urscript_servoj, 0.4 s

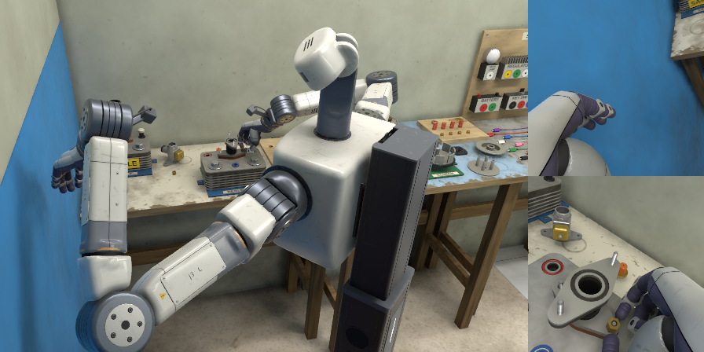R joints 93 78 -106 126 47 -56 94, 509 -300 97, 14 31 -94, 91 -41 0, 8, tips 19 30 107, 18 64 108, 6 44 74, -10 40 66, -22 39 59. L joints 24 81 27 127 93 -106 32, 365 389 340, 0 0 -100, -100 4 0, 96, tips 15 12 123, 21 -106 124, 4 -106 125, -13 -107 122, -28 -104 102. Torso joints 654. Base. Camera -360 863 879, 48 -71 -52, -82 -58 3
servoj([1.6302, 1.3617, -1.8424, 2.1998, 0.8158, -0.9700, 1.6448]) # right
rq_move(233) # right
set_thumb([0.019, 0.030, 0.107]) # right
set_index([0.018, 0.064, 0.108]) # right
set_middle([0.006, 0.044, 0.074]) # right
set_ring([-0.010, 0.040, 0.066]) # right
set_little([-0.022, 0.039, 0.059]) # right
servoj([0.4246, 1.4106, 0.4714, 2.2088, 1.6147, -1.8448, 0.5619]) # left
rq_move(0) # left
set_thumb([0.015, 0.012, 0.123]) # left
set_index([0.021, -0.106, 0.124]) # left
set_middle([0.004, -0.106, 0.125]) # left
set_ring([-0.013, -0.107, 0.122]) # left
set_little([-0.028, -0.104, 0.102]) # left
set_torso([0.654])
set_base([0.000, 0.000, 0.0000])

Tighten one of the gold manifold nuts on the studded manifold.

servoj([1.6233, 1.3265, -1.8352, 2.1933, 0.7906, -1.0172, 1.7134]) # right
rq_move(234) # right
set_thumb([0.017, 0.031, 0.107]) # right
set_index([0.017, 0.063, 0.107]) # right
set_middle([0.006, 0.043, 0.075]) # right
set_ring([-0.010, 0.040, 0.067]) # right
set_little([-0.021, 0.040, 0.059]) # right
servoj([0.4250, 1.4185, 0.4646, 2.2096, 1.6170, -1.8364, 0.5648]) # left
set_base([0.000, 0.000, -0.0009])
